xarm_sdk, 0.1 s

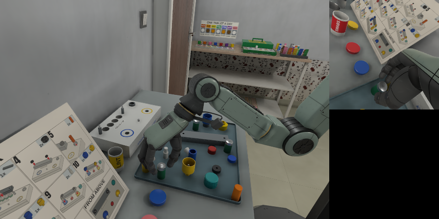R 632 138 854, 0 0 -100, 87 48 0, 35, tips 20 29 149, 31 83 150, 8 83 150, -13 48 80. Base. Camera 581 572 1291, 10 -87 -49, -99 -13 4
arm.set_servo_cartesian([632.2, 138.3, 854.4, 179.9, -0.1, 119.0])
arm.set_gripper_position(257)
arm.move_thumb(19.5, 29.2, 148.8)
arm.move_index(31.0, 83.2, 150.0)
arm.move_middle(8.1, 83.2, 149.7)
arm.move_ring(-13.2, 48.3, 79.7)
base.move(0.0, 0.0, 0.0)

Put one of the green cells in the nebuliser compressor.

arm.set_servo_cartesian([632.1, 138.3, 854.6, 179.9, -0.1, 119.5])
arm.set_gripper_position(247)
arm.move_thumb(19.6, 31.2, 148.8)
arm.move_index(31.0, 81.2, 150.0)
arm.move_middle(8.1, 81.8, 149.7)
arm.move_ring(-13.2, 48.6, 79.9)
